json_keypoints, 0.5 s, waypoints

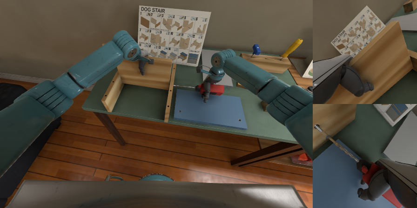R 531 -242 827, -62 11 -78, 75 -19 -63, 0, tips 10 24 123, 20 40 108, 6 30 86. L 630 69 936, 3 -2 -100, -98 20 -4, 11, tips 15 -23 124, 21 -49 125, 4 -49 125. Base. Camera 134 1 1366, 56 1 -83, 2 -100 0
{"right": {"points": [605.6, -255.6, 920.4, 523.7, -240.0, 833.6, 538.7, -243.8, 821.0], "thumb": [10.5, 23.5, 122.5], "index": [20.3, 40.4, 108.1], "middle": [5.6, 30.5, 86.3]}, "left": {"points": [626.5, 71.3, 1056.2, 615.2, 72.4, 935.8, 645.7, 66.3, 936.9], "thumb": [14.6, -22.6, 123.7], "index": [21.1, -48.6, 125.1], "middle": [3.8, -48.8, 124.9]}, "base": [0.0, 0.0, 0.000]}

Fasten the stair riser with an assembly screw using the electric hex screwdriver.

{"right": {"points": [606.5, -246.0, 922.3, 525.1, -230.3, 834.9, 540.2, -234.1, 822.4], "thumb": [16.6, 50.6, 117.9], "index": [20.3, 31.9, 102.8], "middle": [6.8, 23.8, 70.9]}, "left": {"points": [625.8, 67.6, 1059.1, 619.1, 68.4, 938.9, 638.6, 64.3, 939.5], "thumb": [14.6, -66.6, 102.7], "index": [17.1, -18.6, 107.1], "middle": [5.8, -32.4, 114.4]}}
